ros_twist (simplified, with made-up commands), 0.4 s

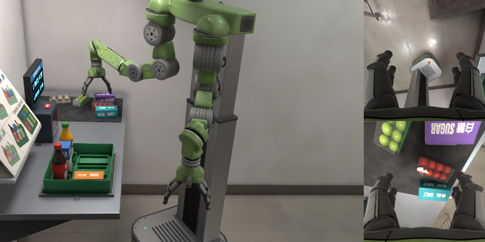R 245 -578 116, 1 1 -100, -98 17 0, 126, tips 19 -73 147, 18 73 146, -18 73 147, -18 -73 147. L 322 487 126, 0 0 -100, 79 -62 0, 126, tips 18 74 147, 18 -74 147, -18 -74 147, -18 74 147. Base. Camera 977 1384 968, -50 -75 -44, -85 52 8

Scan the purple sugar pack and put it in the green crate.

right_twist: {linear: {x: -0.149, y: -0.165, z: -0.051}, angular: {x: -0.01, y: 0.02, z: -0.06}}
right_gripper: {position: 0.126}
right_thumb: {thumb_x: 0.000, thumb_y: 0.000, thumb_z: 0.000}
right_index: {index_x: 0.000, index_y: 0.000, index_z: 0.000}
right_middle: {middle_x: 0.000, middle_y: 0.000, middle_z: 0.000}
right_ring: {ring_x: 0.000, ring_y: 0.000, ring_z: 0.000}
left_twist: {linear: {x: 0.000, y: -0.001, z: 0.000}, angular: {x: 0.00, y: 0.00, z: 0.00}}
left_gripper: {position: 0.126}
left_thumb: {thumb_x: 0.000, thumb_y: 0.000, thumb_z: 0.000}
left_index: {index_x: 0.000, index_y: 0.000, index_z: 0.000}
left_middle: {middle_x: 0.000, middle_y: 0.000, middle_z: 0.000}
left_ring: {ring_x: 0.000, ring_y: 0.000, ring_z: 0.000}
cmd_vel: {linear: {x: 0.000, y: 0.000}, angular: {z: 0.000}}
